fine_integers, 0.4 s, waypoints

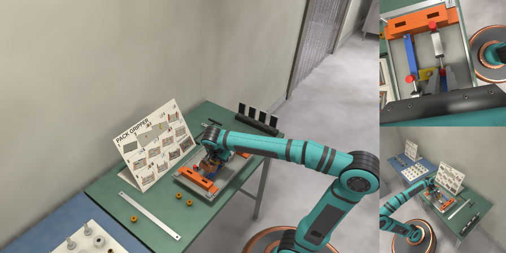R 500 2 108, 0 -38 -93, -100 1 0, 16. Base. Camera -21 850 1130, 50 -59 -63, -77 -63 -2
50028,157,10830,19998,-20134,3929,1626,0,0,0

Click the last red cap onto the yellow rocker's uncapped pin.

50170,168,11249,20050,-20140,3878,740,-19,16,1
